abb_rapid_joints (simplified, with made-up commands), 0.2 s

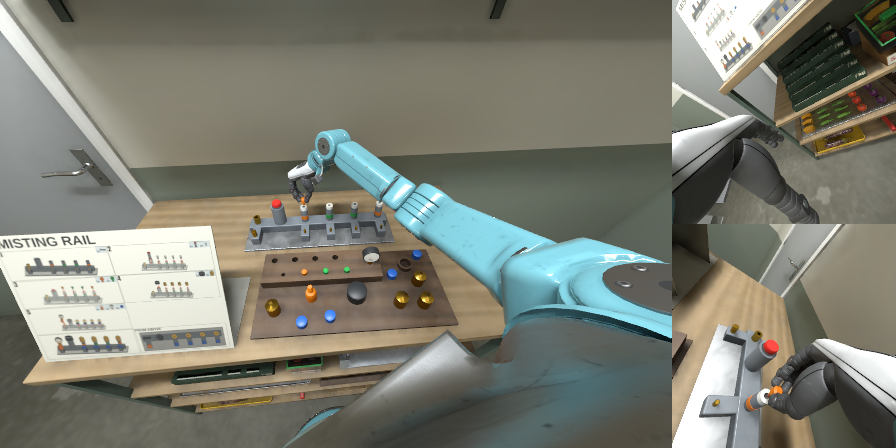R joints 62 23 -36 58 54 -67 -19, 652 -226 988, 0 0 -100, 85 53 0, 8, tips 15 34 124, 24 57 125, 6 57 125. L joints -58 34 11 111 23 -15 13, 150 400 754, 0 0 -100, -100 0 0, 96, tips 15 12 123, 21 -106 124, 4 -106 125. Torso joints 380. Base. Head -30 46. Camera 115 -40 1439, 61 -35 -71, -50 -87 0
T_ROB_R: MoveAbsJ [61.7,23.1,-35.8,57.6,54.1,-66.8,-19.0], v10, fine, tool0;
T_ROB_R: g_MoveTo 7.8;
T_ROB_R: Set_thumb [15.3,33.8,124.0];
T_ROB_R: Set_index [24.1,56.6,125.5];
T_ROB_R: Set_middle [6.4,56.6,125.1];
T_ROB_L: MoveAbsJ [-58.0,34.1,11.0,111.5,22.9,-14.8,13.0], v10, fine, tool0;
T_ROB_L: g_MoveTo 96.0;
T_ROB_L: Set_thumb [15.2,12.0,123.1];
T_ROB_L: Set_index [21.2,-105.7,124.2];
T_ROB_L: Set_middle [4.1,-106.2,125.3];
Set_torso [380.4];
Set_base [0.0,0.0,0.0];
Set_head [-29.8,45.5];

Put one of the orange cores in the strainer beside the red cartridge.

T_ROB_R: MoveAbsJ [60.7,23.3,-35.4,58.1,54.2,-65.3,-19.3], v20, fine, tool0;
T_ROB_R: g_MoveTo 0.0;
T_ROB_R: Set_thumb [16.1,45.1,120.6];
T_ROB_R: Set_index [22.8,51.4,123.8];
T_ROB_R: Set_middle [6.0,50.9,122.4];
